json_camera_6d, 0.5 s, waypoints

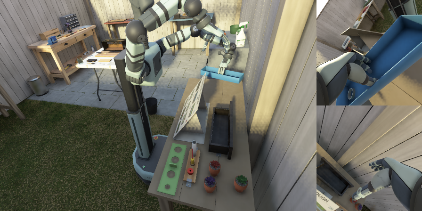R 256 -254 783, 12 79 60, 95 9 -31, 81, tips 13 -10 103, 18 89 104, 3 90 105, -11 90 102. L 486 -244 1336, 9 81 58, 63 -50 60, 36, tips 7 -14 106, 17 -78 107, 4 -46 106, -10 -71 103. Base. Camera 1693, -12 -79 -60
{"right": {"position": [0.256, -0.254, 0.783], "rotation": [0.305, -0.602, 0.738, 0.945, 0.095, -0.313], "gripper": 0.081, "thumb": [0.013, -0.010, 0.103], "index": [0.018, 0.089, 0.104], "middle": [0.003, 0.090, 0.105], "ring": [-0.011, 0.090, 0.102]}, "left": {"position": [0.486, -0.244, 1.336], "rotation": [-0.774, -0.309, 0.552, 0.626, -0.499, 0.599], "gripper": 0.036, "thumb": [0.007, -0.014, 0.106], "index": [0.017, -0.078, 0.107], "middle": [0.004, -0.046, 0.106], "ring": [-0.010, -0.071, 0.103]}, "base": [0.000, 0.000, 0.000]}

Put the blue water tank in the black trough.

{"right": {"position": [0.256, -0.253, 0.783], "rotation": [0.304, -0.603, 0.737, 0.945, 0.094, -0.313], "gripper": 0.081, "thumb": [0.013, -0.010, 0.103], "index": [0.018, 0.089, 0.104], "middle": [0.003, 0.090, 0.105], "ring": [-0.011, 0.090, 0.102]}, "left": {"position": [0.443, -0.361, 1.340], "rotation": [-0.581, -0.447, 0.680, 0.810, -0.402, 0.427], "gripper": 0.069, "thumb": [0.010, 0.012, 0.101], "index": [0.016, -0.093, 0.103], "middle": [0.004, -0.046, 0.106], "ring": [-0.011, -0.084, 0.102]}, "base": [-0.001, 0.000, 0.000]}
